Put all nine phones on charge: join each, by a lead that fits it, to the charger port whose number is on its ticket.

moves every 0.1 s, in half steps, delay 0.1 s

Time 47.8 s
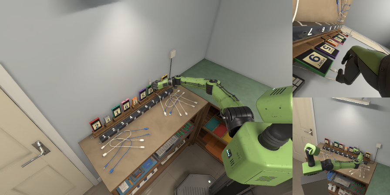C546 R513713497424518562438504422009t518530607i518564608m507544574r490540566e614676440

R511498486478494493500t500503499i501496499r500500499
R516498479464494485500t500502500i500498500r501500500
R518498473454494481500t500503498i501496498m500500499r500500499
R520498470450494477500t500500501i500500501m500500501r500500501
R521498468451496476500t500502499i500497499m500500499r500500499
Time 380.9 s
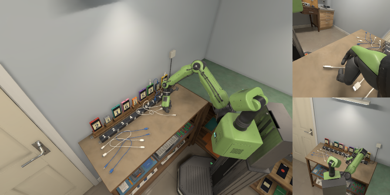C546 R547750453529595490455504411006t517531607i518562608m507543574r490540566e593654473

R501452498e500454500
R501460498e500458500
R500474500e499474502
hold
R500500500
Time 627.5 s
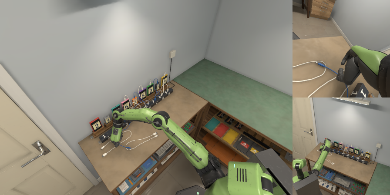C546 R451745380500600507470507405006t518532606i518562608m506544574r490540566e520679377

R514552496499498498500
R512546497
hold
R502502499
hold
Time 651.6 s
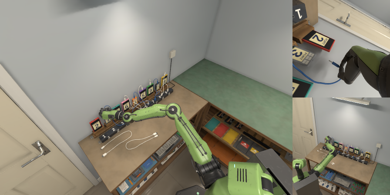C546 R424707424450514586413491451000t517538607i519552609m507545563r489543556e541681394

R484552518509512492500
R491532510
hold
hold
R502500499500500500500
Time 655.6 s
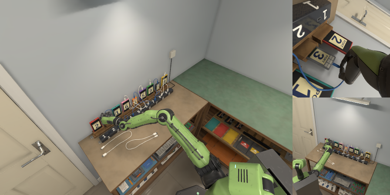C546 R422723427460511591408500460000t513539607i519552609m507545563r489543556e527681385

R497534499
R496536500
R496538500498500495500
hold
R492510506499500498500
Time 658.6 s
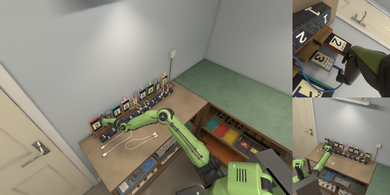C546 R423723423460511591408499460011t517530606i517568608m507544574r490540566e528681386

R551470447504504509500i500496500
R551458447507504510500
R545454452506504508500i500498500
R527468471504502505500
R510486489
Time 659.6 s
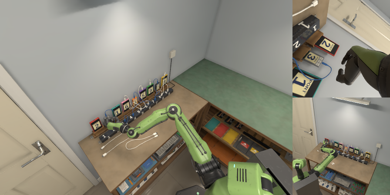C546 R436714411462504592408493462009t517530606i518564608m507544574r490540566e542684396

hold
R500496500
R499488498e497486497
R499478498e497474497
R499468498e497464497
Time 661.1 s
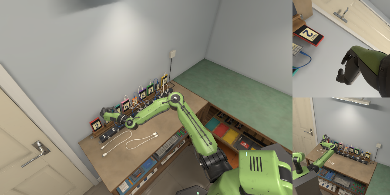C546 R436687411462504592408492462009t517530606i518564608m507544574r490540566e543661396

R500452500e499450498
R499450498e499450498
R499450498e499452498
R499450498e499452498
R500450500e500452500
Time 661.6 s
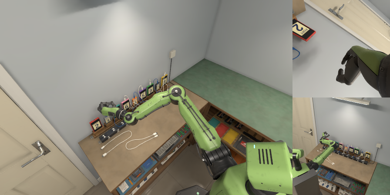C546 R436674411462504592408492462009t517530606i518564608m507544574r490540566e542646396

R500452500e500452500
R500452500e499452498
R499452498e499452498
R499452498e499452498
R501450497e500452500
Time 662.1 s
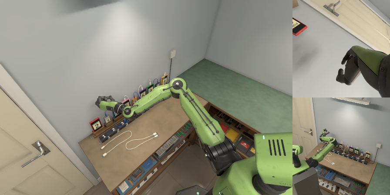C546 R436661411462504592408492462009t517530606i518564608m507544574r490540566e542633396

R502450499e500452500
R500450500e500452500
R500452500e499452498
R499452498e499450498
R499452498e499452498
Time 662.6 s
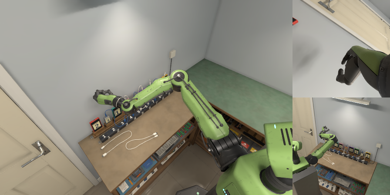C546 R436650411462504592408492462009t517530606i518564608m507544574r490540566e542623396

R499450498e499450498
R500454500e497452499
R500460500e497450497
R500470500e495460498
R499478498e497474497
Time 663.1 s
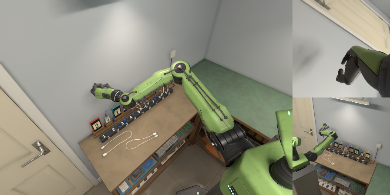C546 R436638411462504592408493462009t517530606i518564608m507544574r490540566e542608395

R502488499e500490500
Re502500499
R500498500
hold
hold
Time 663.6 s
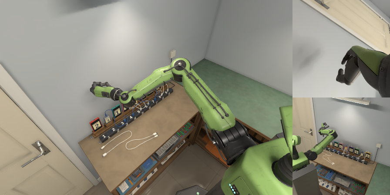C546 R436637411462504592408493463009t517530606i518564608m507544574r490540566e542607396

hold
B503500500
B512500500
B524500500
B529500500
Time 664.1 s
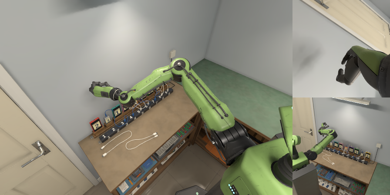C546 R434636410462504592408492462009t517530606i518564608m507544574r490540566e540607395

B522500500
B509500495
B501500480
R523490507 B499500462
B499500450
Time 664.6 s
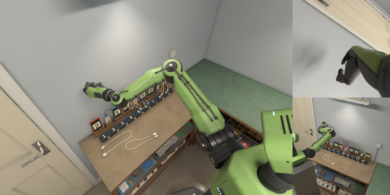C546 R430637413465504594406493466009t517530606i518564608m507544574r490540566e534606394

R496502502500500500500 B499500451
B500500463
B501500482
R500498493
R498498494
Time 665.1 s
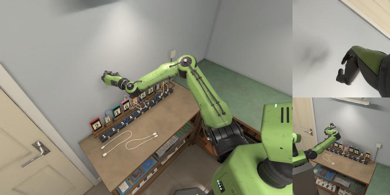C546 R448637434478504597403493478009t517530606i518564608m507544574r490540566e550607402

hold
hold
hold
hold
hold
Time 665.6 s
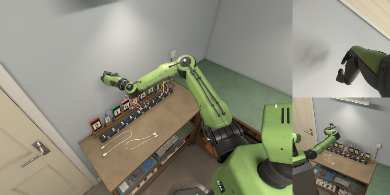C546 R447637433477504597403493478009t517530606i518564608m507544574r490540566e549606401

hold
hold
hold
R501516494486496504500i500498499
R502536485472490508500t501504499i501495498m500500498r500500499
R502556473458486515500t500501500i500498500m499500500r499500500
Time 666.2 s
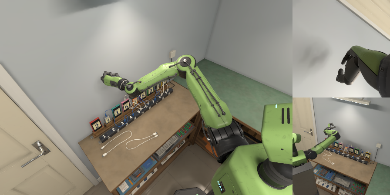C546 R447639432475509596403489476008t517531606i518563607m507544574r490540566e551610403

R501566464448484519500t501505498i501495498m500500498r500500498
R500568462446486520500t501500500i500499500m500500501r500500501
R499566465451490520500t500499501i500501501
R494568464451492520500
R489578457446494523500
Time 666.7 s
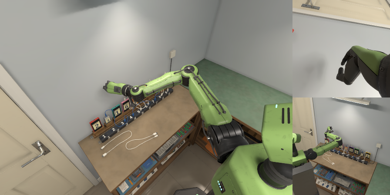C546 R447657423461543581410463476004t518533606i518561607m506544574r490540566e559633408

R485584455441498523500
R484590453439504523500
R483594451438508518500
R483600447439510515500
R481604448441514512500
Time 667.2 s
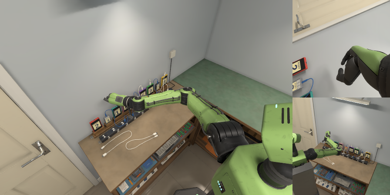C546 R443679412452569554418442501006t518532606i518561608m506544574r490540566e559661402

R481608448442518509500
R483610447443520503500
R482608445448522500500
R483610444449522495500
R483610444452524492500
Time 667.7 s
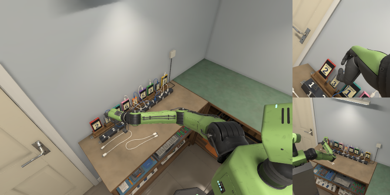C546 R438710395454587519426451546006t518532606i518561608m506544574r490540566e551691380

R484612446455524489500
R486614448459526484500
R486616448462524481500
R486614448467520481500
R489600453474514486500
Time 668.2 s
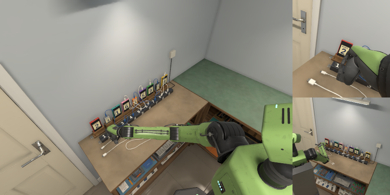C546 R435740380467594492435483574006t518532606i518561608m506544574r490540566e540700361

R492574465482508490500
R496544479491504494500
R499518491
hold
R501500502
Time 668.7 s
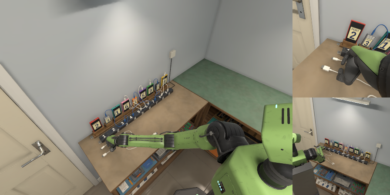C546 R433754373473595483438496579006t518532606i518561608m506544574r490540566e535700355

R500500500500500500500
hold
hold
R487514487499496498500
R477530475497494495500
R475534471495494496500
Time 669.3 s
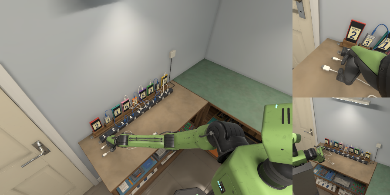C546 R433755373473595482438497578006t518532606i518561608m506544574r490540566e534700354

R481526481497496499500
R489520490497498502500
R495516496
R499512498
R498506501
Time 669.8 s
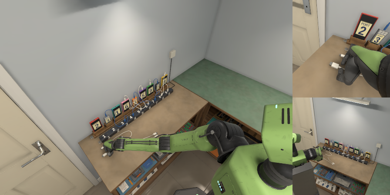C546 R428762368475594479435500576006t518532606i518561608m506544574r490540566e527697349

R500504500
hold
Rt500504500i500496500
Rt500505500i500495500
hold
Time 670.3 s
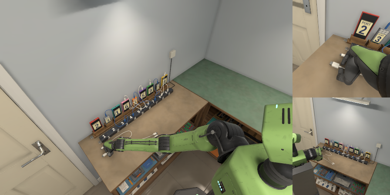C546 R428762368475594478435500576001t518535606i518559608m506544574r490540566e527697349

Ri501495500
Ri501495500
Rt500501500i501495500
Rt500502500i500496500
Rt500499500i500499500
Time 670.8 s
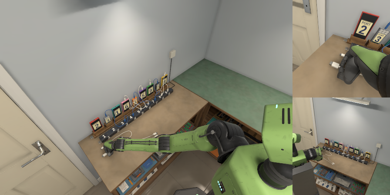C546 R428762368475594479435500576000t518537606i519553608m506544574r490540566e527697349

Rt500503498i501495497m500500499r500500499
Rt500504498m500500498r500500498
R500500500
R500494500m500500498r500500498
R500486500t500505498i500495497m500500498r500500498
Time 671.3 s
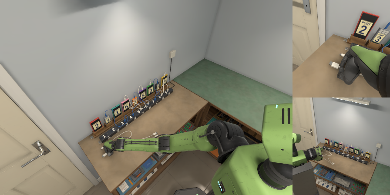C546 R428762368475594479435500576000t518537606i520552608m506544572r490540564e527697349

R500474500t501506497i501494497m500500497r500500497
R499466498502500499500i501493496m500500497r500500497
R499462498502500499500t501507496m500500497r500500497
R499466498502500499500t501508496i501492495m500500497r500501498
R500478500
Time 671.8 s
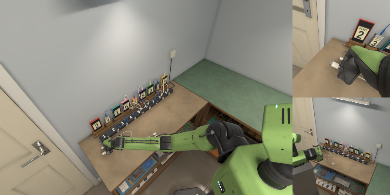C546 R428754368475595480436499577000t518537606i520552608m507544567r490541560e530698351

Rt501510495i501491494m500500497r500501498
hold
hold
R499498498500500500500t503511494i500490493m500501498r500501498
hold
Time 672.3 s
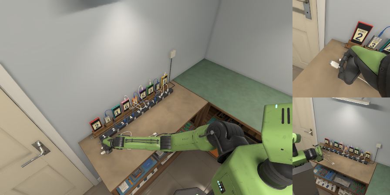C546 R428753368475595481436499577000t516538607i520552608m507544564r490542557e530698351

hold
hold
hold
hold
R502496496508488502500
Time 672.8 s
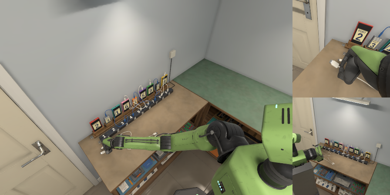C546 R428753368475595481436499577000t517538607i519552608m507545563r490543556e530698351

R505492490518474505500
R509486485528462511500
R513482480535454513500
R518478479542450514500
R522478479545450514500t502512493i502489492
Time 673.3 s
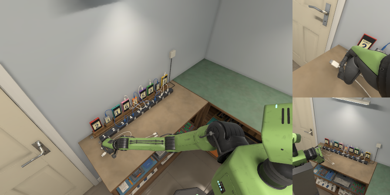C546 R430750365472596494418479553000t517538607i519552608m507545563r490543556e536702352

R525478479546452516500t502514492i503487491
R528478480546454516500t502516490i503485489
R534478486548456517500t503518488i504483487
R538480490550458515500t503520487i504482486
R542482492551460517500t504521486i505481485
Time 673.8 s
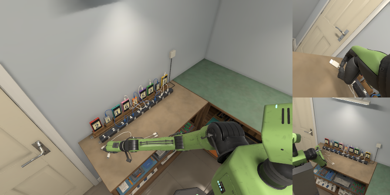C546 R437744362457588519410456502000t517538607i519551608m507545563r490543556e551706356

R542478492551460517500t504522485
R543476494551462520500i505480484
R544474498550462523500t504522484
R548472498549462525500
R552468496547462529500
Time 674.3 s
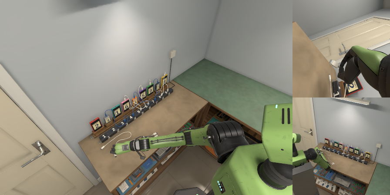C546 R447737362433565536427452451000t517538607i519551608m507545563r490543556e567706364

R556466495544460531500
R559464496540458534500
R563462495536456534500
R567464498533456533500
R569464501528454532500
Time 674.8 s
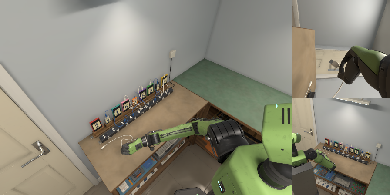C546 R462725360406527521470463412000t517538607i519551608m507545563r490543556e582695380

R571464507525454532500
R573464510519452530500
R576466515514452526500
R578464519512452523500
R582464524511452521500
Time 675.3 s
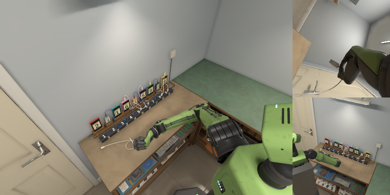C546 R480716361401503486513476404000t517538607i519551608m507545563r490543556e585682391

R586464531506454517500
R590464537502454515500
R598466546500456512500
R600470553498460508500
R583478549498470504500
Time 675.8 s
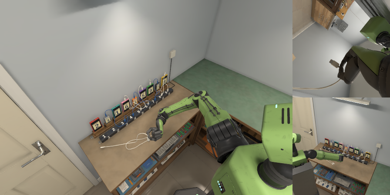C546 R506707370416491446555484418000t517538607i519551608m507545563r490543556e582663403

R560486538498482501500
R530494521
hold
R500500500500500500500t503519487i504483487m500500499r500501499
Rt502515491i503487491m500501498r500501498
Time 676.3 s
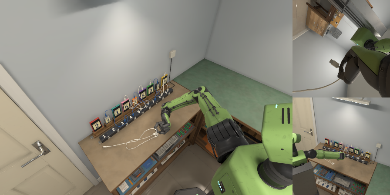C546 R514705375421490439562484423000t517538607i519551608m507545563r490543556e582659404

Rt502512493i503489493m500501499
Ri502489493
Rm500500501r500500501
hold
B503500496
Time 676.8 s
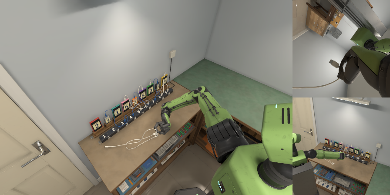C546 R514705375421490439562484423000t517538608i520551609m507546562r490544555e582659404

B512500483
R500500500 B525499464
B535498448
R494502502 B540498441
B538498445
